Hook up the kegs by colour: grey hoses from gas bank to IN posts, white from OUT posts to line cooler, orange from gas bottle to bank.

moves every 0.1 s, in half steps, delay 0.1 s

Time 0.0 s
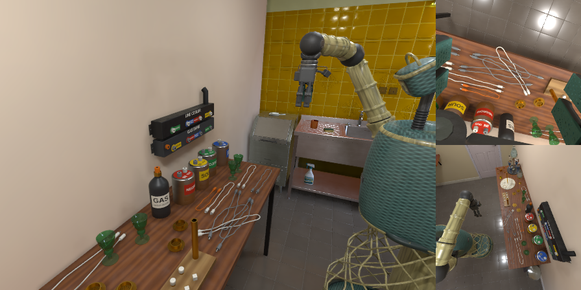C521 R591545491500600500460500409112e676495576

hold
B500500503
R500500500 B500500510
B500500521
R499500497 B500500532
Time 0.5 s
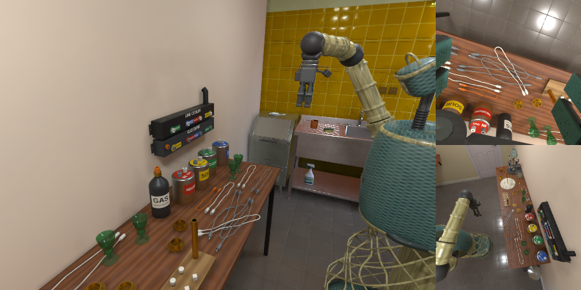C521 R591544489500600500461500408112e675495576

R498500495 B500500542
B500500550
B500500558
R501500498 B500500565
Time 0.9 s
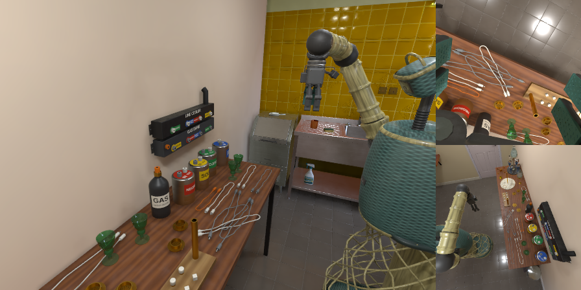C521 R592544470500600500474500403112e664495569

B500500571
B500500575
B500500577
R501500498 B500500580
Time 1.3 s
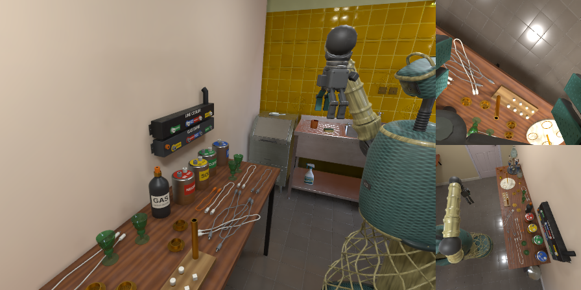C521 R598545441500600500496500400112e648495554

B500500580
B500500579
B500500575
B500500570
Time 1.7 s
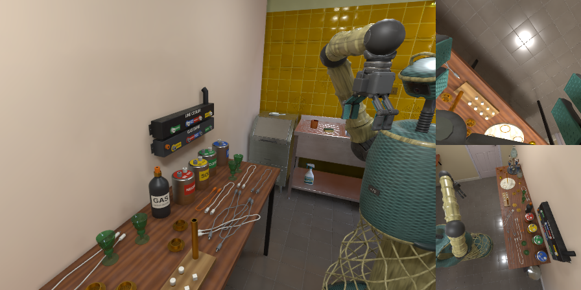C521 R611545412500600500520500402112e633495533

B500500566
B500500559
R500500500 B500500550
B500500542
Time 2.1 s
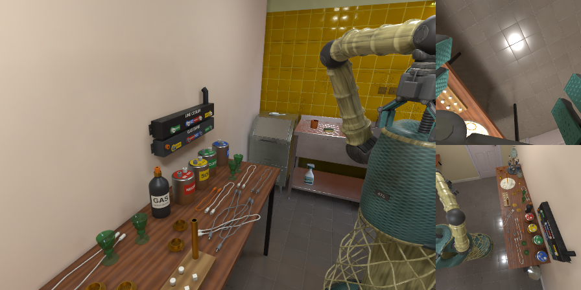C521 R627545392500600500538500407112e625495514

B500500533
R499500502 B500500522
R499500502 B500500510
R498498504 B503500503
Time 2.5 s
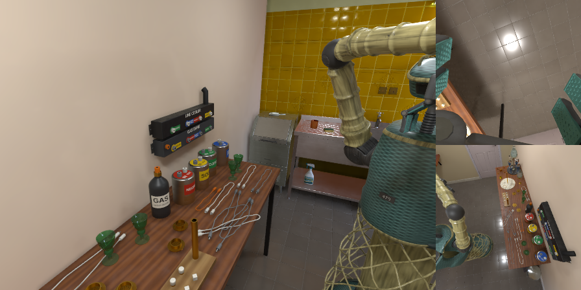C521 R635545383500600500546500411112e622495503

B510500500
B519500499
B529500499
B538500500
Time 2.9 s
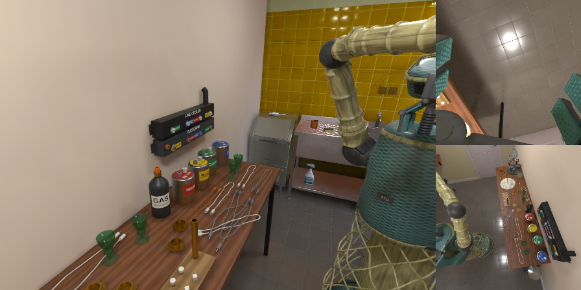C521 R630544381500600500546500411112e618495501

R496502498 B546500500
B552500500
B559500500
B563500500
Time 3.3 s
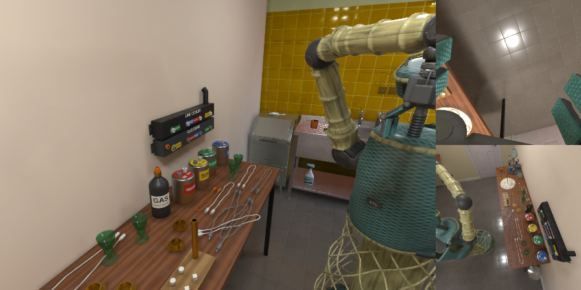C521 R612544372500600500546500411112e601495492

B566500500
B567500500
B566500500
B565500500
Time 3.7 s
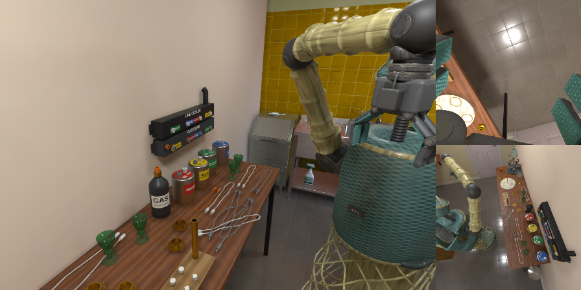C521 R586545358500600500546500411112e576495480

B562500500
B558500500
B551500500
B544500500
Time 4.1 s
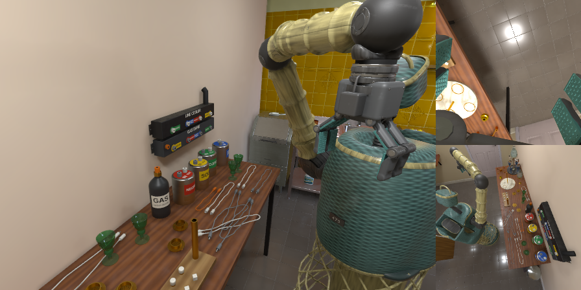C521 R562545346500600500546500411112e552495467

B535500500
B526500500
B517500500
hold
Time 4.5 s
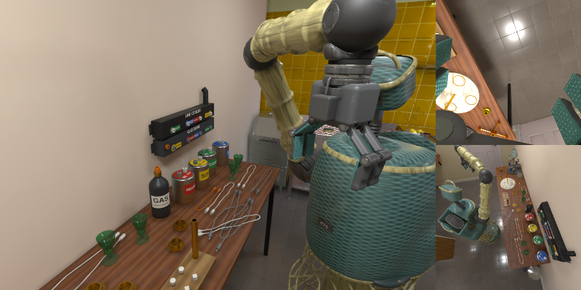C521 R550545340500600500546500411112e538495460

B501500496
B500500487
B500500477
R495502502 B499500468
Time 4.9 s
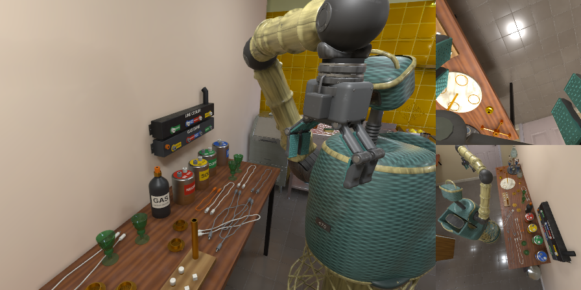C521 R548544342500600500544500410112e537495461

B499500459
R503498504 B500500452
B500500445
B500500437
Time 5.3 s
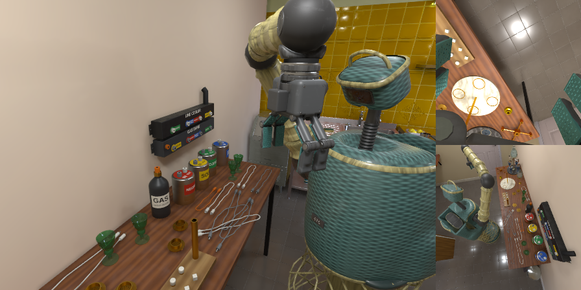C521 R536544355500600500532500405112e540495473

B500500431
R501498503 B500500427
B500500423
B500500421
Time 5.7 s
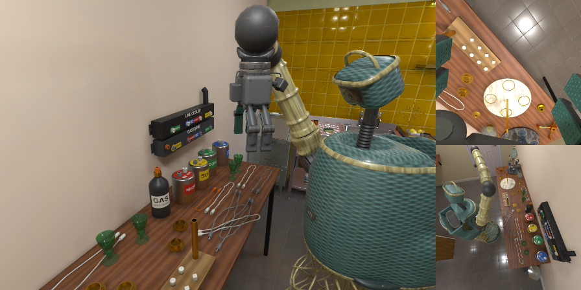C521 R520545379500600500511500401112e549495493

R500500500 B500500419
B500500419
B500500418
B500500420
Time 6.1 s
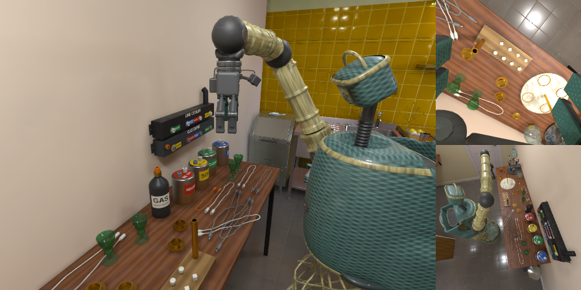C521 R509545410500600500486500401112e565495513

B500500424
B500500428
B500500433
B500500438
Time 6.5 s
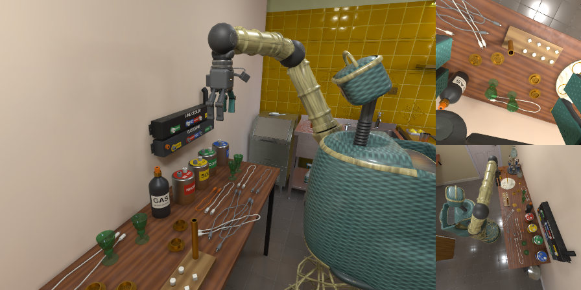C521 R506545441500600500465500406112e584495529

B500500445
R499500497 B500500453
B500500461
R500500496 B500500470
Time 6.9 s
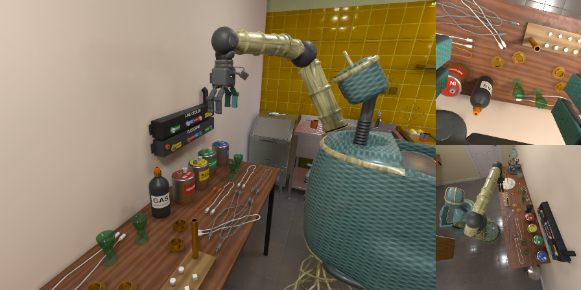C521 R508545462500600500450500413112e600495537

B500500479
R499500497 B500500489
R497500496
hold
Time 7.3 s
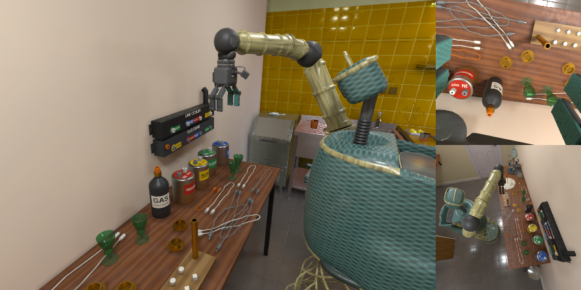C521 R509544469500600500445500416112e606495539

hold
hold
hold
R509516514500500500460
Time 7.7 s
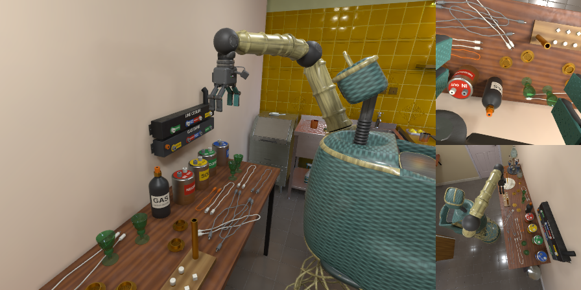C521 R509545468500600500446500416112e606495539

R517536529500500500460
R529556549497496501460
R536568561496492503460e532524577
R539576568494484503460e534536596
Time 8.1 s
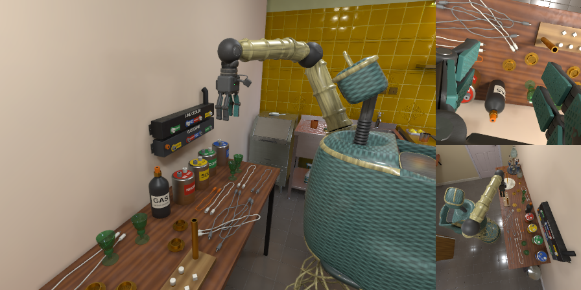C521 R513554476499600499447499415065e610496545

R540582570488476505474e537548607
R542586571487468507500e542560614
R544586572486466509500e544570615
R544584572486464511500e548576612
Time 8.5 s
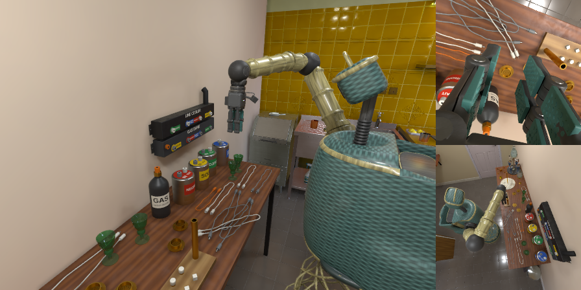C521 R522572491495599490465489407030e618507568

R542584571486464513500e551586610
R542584571488464514500e556594605
R542584571488462514500e559600598
R542584571487462516500e565606592
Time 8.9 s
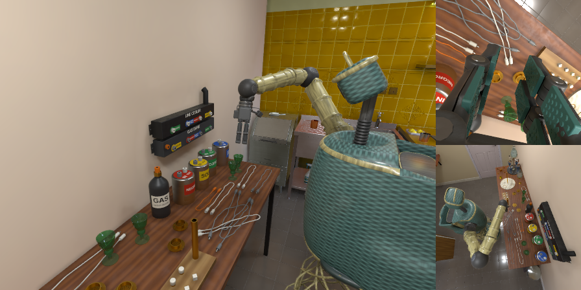C521 R531591507490597478493478403030e629525592

R542586571489464517500e573610585
R544586572489466517500
R543584569490466520500
R543584569490466520500
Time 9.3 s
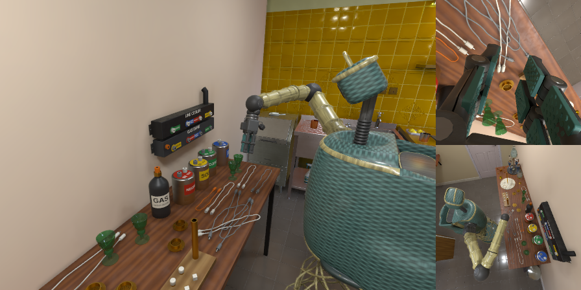C521 R540609523485593466523470407030e645549611

R542586571492466520500e592614543
R542584571493466523500e593616533
R542586571492466525500
R543584569492468525500
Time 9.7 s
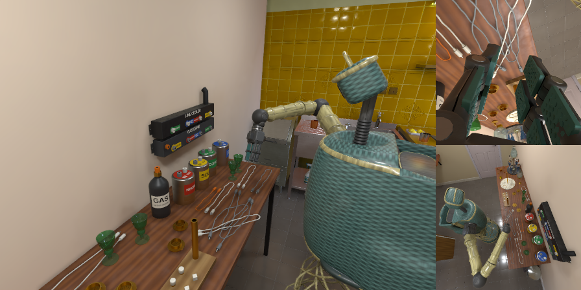C521 R549628539479587455551470419030e665574621

R543584569493470526500
R540582570493470526500
R540584570495470527500
R542586571494470529500
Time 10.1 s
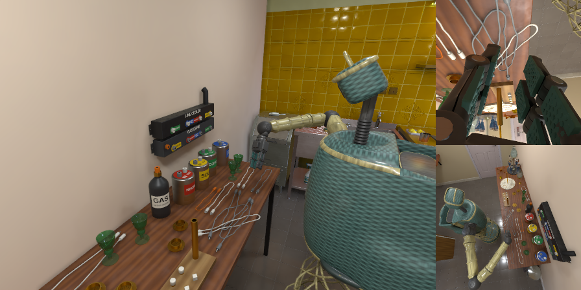C521 R558646555475579444573477436030e686593621

R543584569496472529500
R540586566497476528500
R538588565496478525500
R533588558497484519500
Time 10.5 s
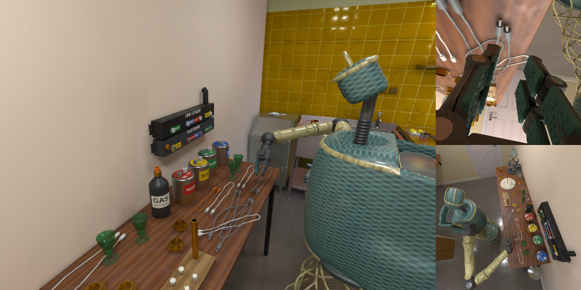C521 R567666570471570435588492452030e701604617

R526582545500490513500
R515570523501494507500
R503548506
R499524497502498501500
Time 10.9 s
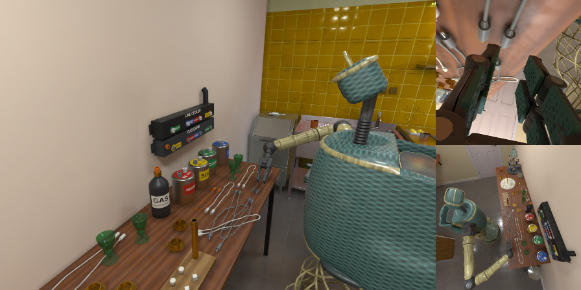C521 R572682578470566432591499459030e705608616

R498506499
hold
hold
hold
hold
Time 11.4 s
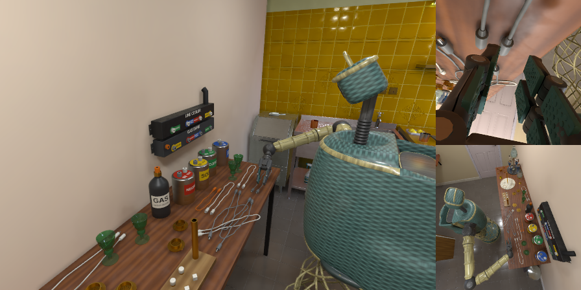C521 R572684578470567432591500459030e704608616

hold
R499498497
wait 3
R490508481500504500500
R480518465500506500500
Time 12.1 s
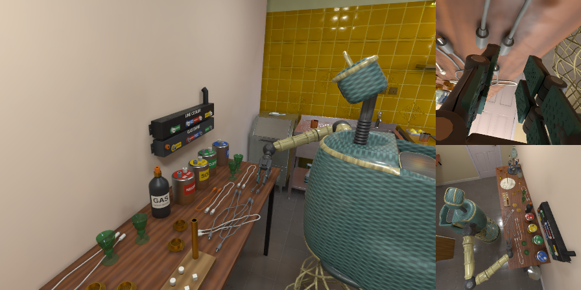C521 R571684578469567432591500459030e703608616

R478524459500506500500
R483528467500506500500
R490528479e487510503
R496526491e490512502
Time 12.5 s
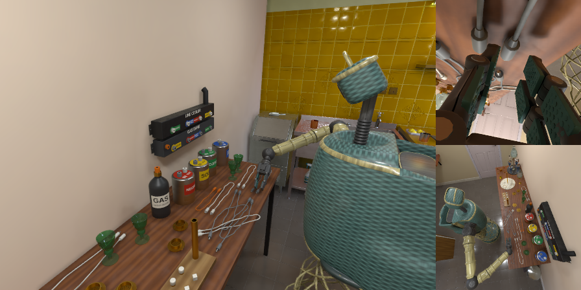C521 R567690570467567433589500455030e699608618

R499516497
hold
hold
R498500499500500500470
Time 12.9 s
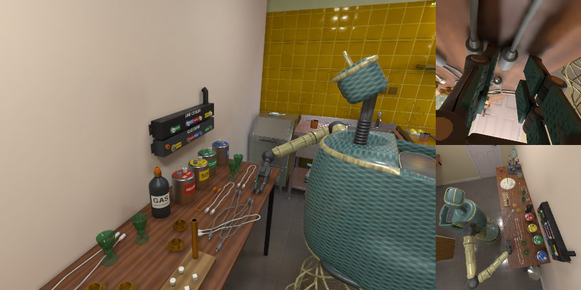C521 R567692570466567433589500455030e698610618

hold
hold
hold
hold
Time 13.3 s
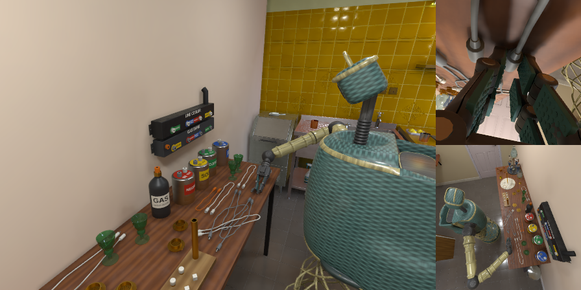C521 R567692570466566433589500455015e698610618

hold
R499476497
R497450496
R490424488501504498500
R479410476501506498500
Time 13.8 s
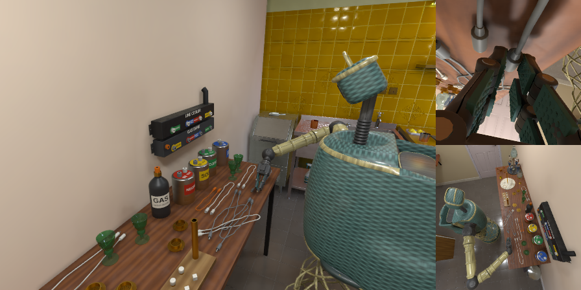C521 R567687570466567433589500455015e699609618

R462408456505512496500
R448416439505520494500
R439422430506528492500
R436430428506532492500e443466518
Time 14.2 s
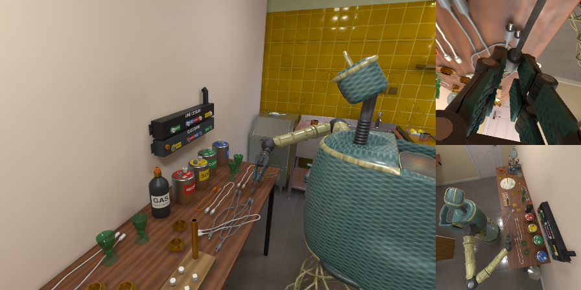C521 R559668561462570439584499446015e697604619

R436436428505534494500
R437442427505534494500
R437444429505534496500
R437442429505536496500e400430507
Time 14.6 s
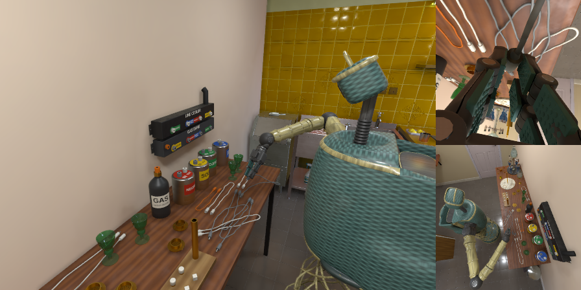C521 R546654546453575453569498427015e681594622

R437442431504536497500e390428499
R434442432504536497500e380422492
R424438438503538499500e372416481
R415436451503538499500e374422473
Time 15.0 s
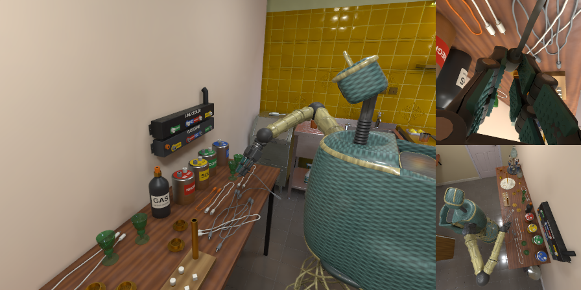C521 R532642530445578469547499412015e657577622

R407434470502538501500e384430467
R403438492503538504500e398438463
R398444515502538505500e412448461
R398450535502538505500e429462468
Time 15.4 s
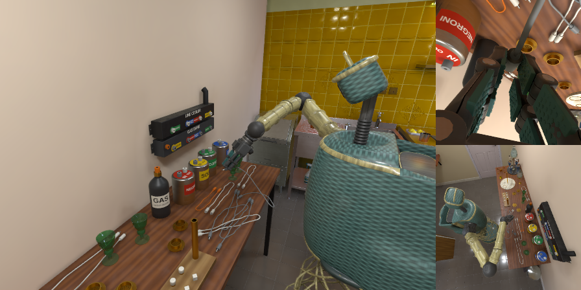C521 R513628523439578488521501402015e631561615

R401456552503540506500e441472474
R403460565503540508500e448478475
R406464568502538510500e453484478
R407464571501538512500e451488477
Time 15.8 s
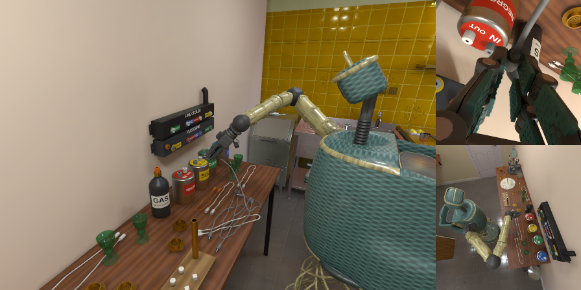C521 R491618533435575507493502400015e617554608

R407466571503536513500e448490475
R405468570503532513500e446494474
R407474567502526510500e446498474
R411480562501520507500e449504476
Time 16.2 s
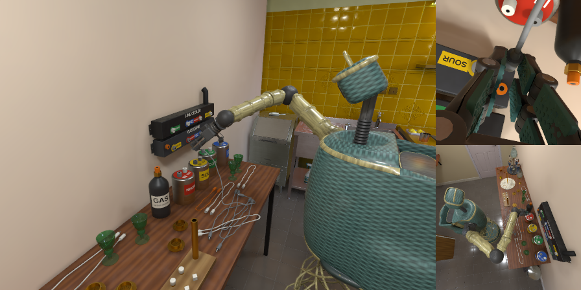C521 R470610547432570524467501405015e606552602

R425488549502514505500e456508481
R443496536e466510487
R467500521501502503500
R489502512
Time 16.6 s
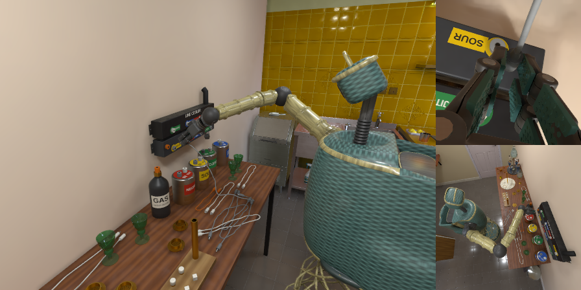C521 R453607557433567532458501409015e596553597

hold
R502502501
hold
hold
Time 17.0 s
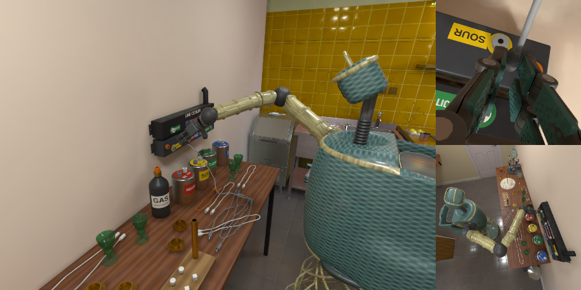C521 R452607558432566532457500410015e595553597

hold
R503500504
hold
R500500500
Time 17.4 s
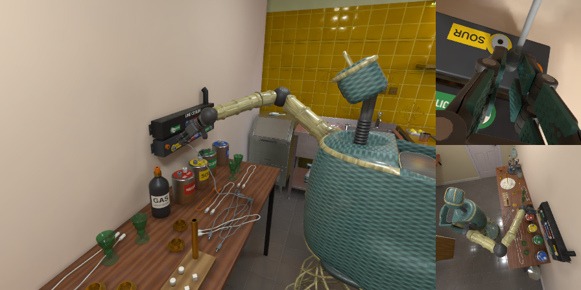C521 R452608558433567532457500410015e595553597

hold
hold
R499520506
R497540514500502500500
R496550521e496528512
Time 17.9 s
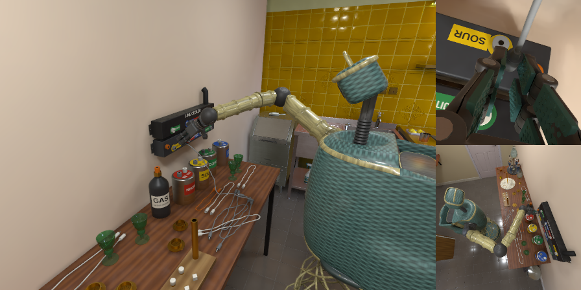C521 R452609559433567532457500410015e595554597

R493548521501502503500e496528512
R489536517e492524507
R485520512
R485508508
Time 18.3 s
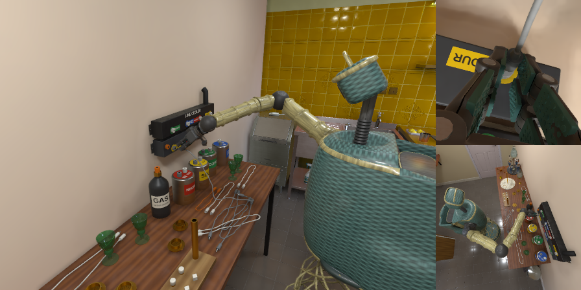C521 R450619563432566533456500410015e594559599

R486502506
R487498507
R488500505
R488500505501500503500
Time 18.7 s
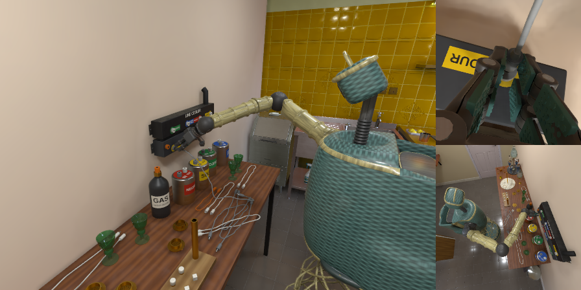C521 R447620565432566533456500410015e592560599

R487500507
R487500507
hold
hold
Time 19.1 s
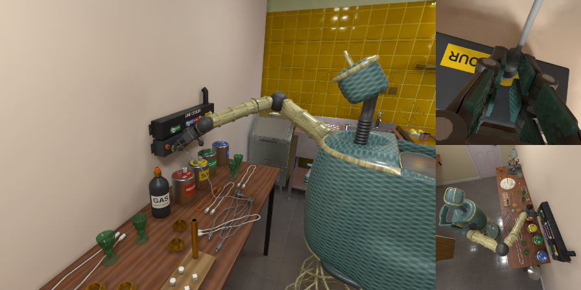C521 R445620566432566533456500410015e591561598

hold
hold
R486502509
R480502512
R474502516
